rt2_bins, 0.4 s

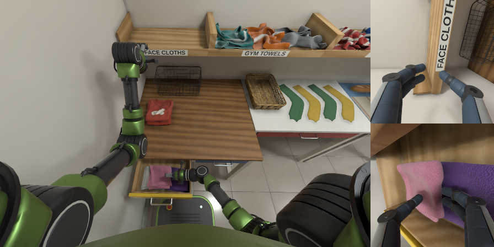R 301 95 712, 11 60 -79, 7 -80 -59, 36, tips 0 -27 145, 12 26 146, -12 26 147. L 776 200 1238, 98 -2 -22, -22 0 -98, 26, tips 0 22 146, 12 -21 147, -12 -21 146. Base. Head 0 57. Camera 103 0 1639, 54 0 -84, 0 -100 0

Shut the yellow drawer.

0 128 120 146 102 128 126 184 128 128 128 128 128 128 128 128 128 128 128 128 128 128 128 202 128 128 128 128 128 128 128 128 128 128 128 128 128 128
